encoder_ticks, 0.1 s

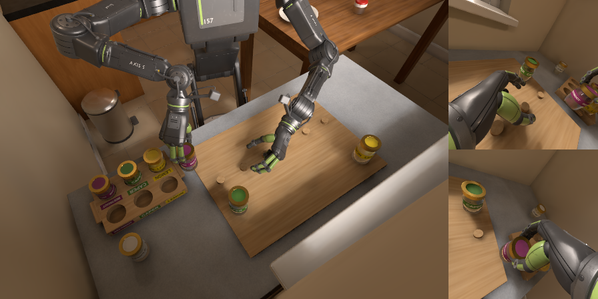R joints 102 45 -113 112 55 -78 103, 512 -216 983, 0 1 -100, 89 -46 -1, 52, tips 17 13 125, 24 80 126, 5 81 125, -10 43 56, -22 42 50. L joints 39 30 -53 87 71 -28 46, 551 -6 922, -7 -87 -49, -100 7 1, 72, tips 15 -3 124, 24 -90 126, 7 -90 125, -10 -40 66, -22 -39 59. Torso joints 463. Base. Camera 979 -170 1650, -55 9 -83, 22 97 -4
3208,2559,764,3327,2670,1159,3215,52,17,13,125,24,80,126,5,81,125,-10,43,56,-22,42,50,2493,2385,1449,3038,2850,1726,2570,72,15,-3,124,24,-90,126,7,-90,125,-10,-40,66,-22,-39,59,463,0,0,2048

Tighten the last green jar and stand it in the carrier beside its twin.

3226,2625,748,3299,2668,1246,3084,37,16,30,122,23,71,125,6,72,123,-10,43,56,-22,42,50,2446,2288,1541,3027,2514,1689,2822,72,14,-3,124,24,-90,126,7,-90,125,-10,-40,66,-22,-39,58,462,0,0,2048
